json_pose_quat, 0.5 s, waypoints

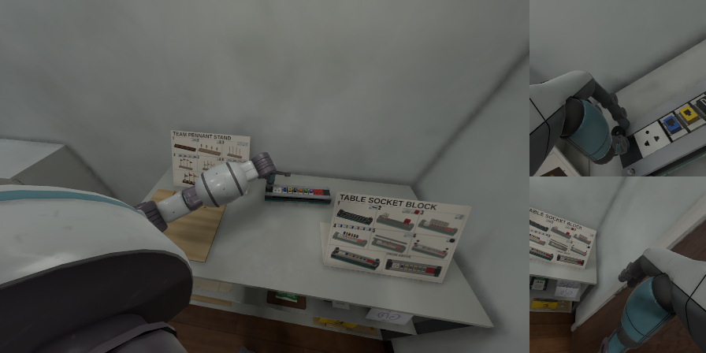R 151 -500 588, 0 0 -100, 100 0 0, 119, tips 21 -14 152, 30 130 154, 6 130 154. L 661 383 67, 1 2 -100, -87 -49 -2, 1, tips 23 -40 153, 37 -69 154, 9 -53 82. Base. Head 34 44. Camera 125 45 729, 59 40 -70, 56 -83 0
{"right": {"position": [0.151, -0.500, 0.588], "rotation": [0.000, -0.707, -0.707, 0.000], "gripper": 0.119, "thumb": [0.021, -0.014, 0.152], "index": [0.030, 0.130, 0.154], "middle": [0.006, 0.130, 0.154]}, "left": {"position": [0.661, 0.383, 0.067], "rotation": [0.013, -0.863, 0.505, 0.000], "gripper": 0.001, "thumb": [0.023, -0.040, 0.153], "index": [0.037, -0.069, 0.154], "middle": [0.009, -0.053, 0.082]}, "base": [0.000, 0.000, 0.000], "head": [0.598, 0.772]}

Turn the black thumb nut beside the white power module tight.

{"right": {"position": [0.151, -0.498, 0.588], "rotation": [0.000, -0.707, -0.707, 0.001], "middle": [0.006, 0.130, 0.155]}, "left": {"position": [0.661, 0.385, 0.067], "rotation": [0.016, -0.852, 0.524, 0.000], "gripper": 0.000, "thumb": [0.028, -0.069, 0.142], "index": [0.029, -0.045, 0.142], "middle": [0.009, -0.055, 0.079]}, "base": [0.000, 0.000, -0.001]}
